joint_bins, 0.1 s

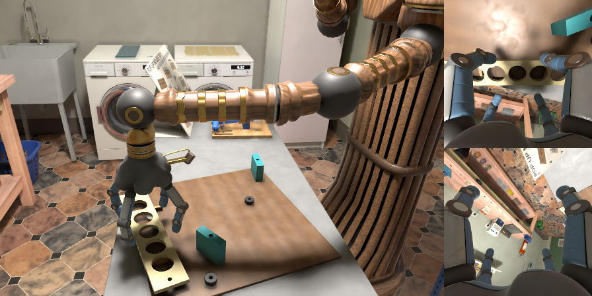R joints -51 115 59 89 -89 -96 -134, 773 -204 615, 57 3 -82, -1 100 3, 195, tips 0 -110 179, 109 0 179, 0 109 179, -109 0 179. L joints 33 84 -88 46 84 -87 -21, 891 400 72, 0 0 -100, -83 56 0, 126, tips 0 73 179, 73 0 179, 0 -73 179, -73 0 179. Torso joints 311. Base. Camera 897 1077 611, -23 -85 -46, -97 25 3

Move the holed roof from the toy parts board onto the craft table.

128 128 128 128 128 128 128 255 128 128 128 128 128 128 128 128 128 128 128 128 128 127 128 128 127 129 128 165 128 128 128 128 128 128 128 128 128 128 128 128 128 128 128 128
